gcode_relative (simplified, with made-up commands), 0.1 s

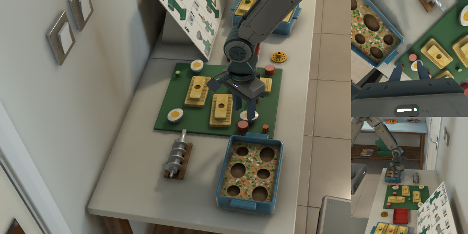R 472 33 93, -1 0 -100, 82 -57 -1, 39. Base. Camera 245 924 1047, 30 -63 -72, -94 -31 -13

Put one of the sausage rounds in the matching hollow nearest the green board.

G91 G1 X1.5 Y-1.7 Z-8.5 A-0.2 B0.0 C3.9 S39.2
